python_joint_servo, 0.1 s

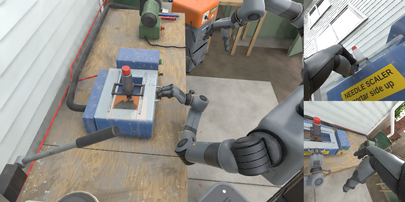R joints 96 76 -56 106 -94 91 -127, 506 -119 1250, 0 0 -100, 100 0 0, 96, tips 17 -13 122, 29 106 123, 6 107 125, -18 107 121. L joints 41 14 -68 66 -58 -108 103, 625 97 968, 66 67 -34, -24 -24 -94, 0, tips 17 -40 122, 24 -50 125, 6 -46 123, -13 -50 120. Torso joints 666. Camera 13 688 1843, 50 -45 -74, -64 -77 2
right.servo_j([1.681, 1.321, -0.973, 1.858, -1.635, 1.589, -2.211])
right.gripper.move(0.096)
right.move_thumb(0.017, -0.013, 0.122)
right.move_index(0.029, 0.106, 0.123)
right.move_middle(0.006, 0.107, 0.125)
right.move_ring(-0.018, 0.107, 0.121)
left.servo_j([0.714, 0.237, -1.185, 1.155, -1.012, -1.891, 1.798])
left.gripper.move(0.000)
left.move_thumb(0.017, -0.040, 0.122)
left.move_index(0.024, -0.050, 0.125)
left.move_middle(0.006, -0.046, 0.123)
left.move_ring(-0.013, -0.050, 0.120)
torso.move(0.666)

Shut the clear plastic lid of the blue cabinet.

right.servo_j([1.680, 1.327, -0.971, 1.862, -1.633, 1.588, -2.211])
left.servo_j([0.683, 0.205, -1.172, 1.116, -1.047, -1.878, 1.814])
left.move_thumb(0.022, -0.067, 0.109)
left.move_index(0.022, -0.028, 0.114)
left.move_middle(0.006, -0.040, 0.120)
left.move_ring(-0.013, -0.047, 0.119)
